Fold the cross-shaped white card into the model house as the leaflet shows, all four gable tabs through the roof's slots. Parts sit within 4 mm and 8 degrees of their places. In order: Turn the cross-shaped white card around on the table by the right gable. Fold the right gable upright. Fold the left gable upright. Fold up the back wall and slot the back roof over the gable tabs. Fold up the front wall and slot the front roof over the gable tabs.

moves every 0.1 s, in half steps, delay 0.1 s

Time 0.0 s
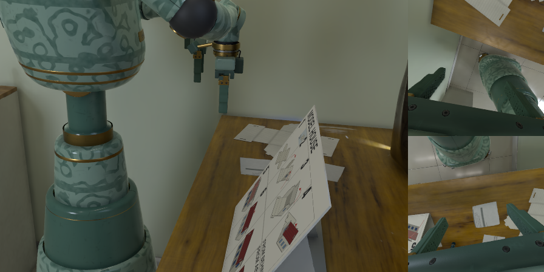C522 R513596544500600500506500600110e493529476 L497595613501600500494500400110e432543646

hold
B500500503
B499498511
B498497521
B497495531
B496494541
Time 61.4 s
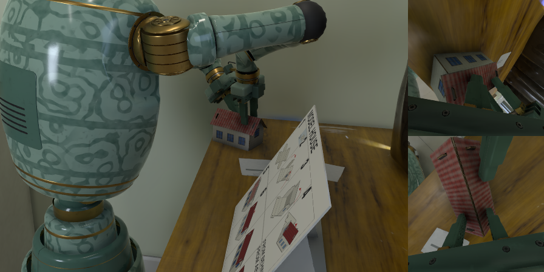C522 R536621586511599513562483577038e555537518 L529621603547564439564428473000e431582636

R503476497500500500508 L498480499502500501510
R505452491499500502500 L500452500504500501509
R507434480496500505512 L498428499507502504525
R516428466492500506500 L495416496512502505500
R524428457488500508510 L495414493516502506532
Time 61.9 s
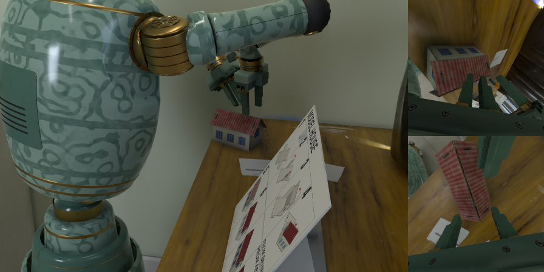C522 R538608582508599510562487577057e556530512 L528607603545569443565431469026e431573640

R525430456486500509500 L495416493516504506500
R522438456488500511504 L495424493515504507506
R518454468489500509500 L494444495510504506500
R513470479492500506500 L497464497507502504500
R506486490 L498484499
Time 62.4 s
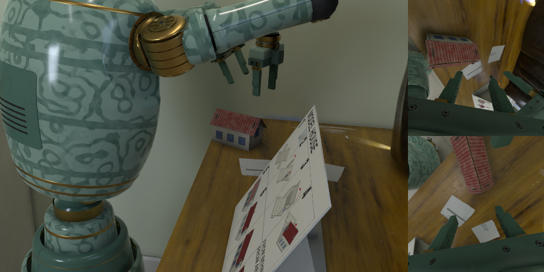C522 R544594573500600500563500578070e556523503 L527590601540577451568439459050e435558642

hold
hold
hold
hold
hold
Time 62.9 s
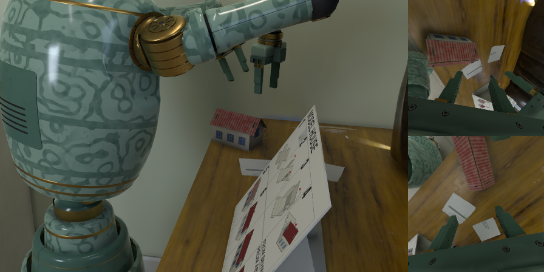C522 R544593572500600500563500578070e556523503 L527589601540578451568439459050e435557642

hold
hold
hold
hold
hold
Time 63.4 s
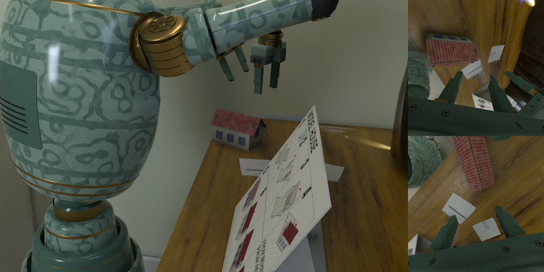C522 R544593572500600500563500578070e556523503 L527589601540577451568439459050e435558642

done
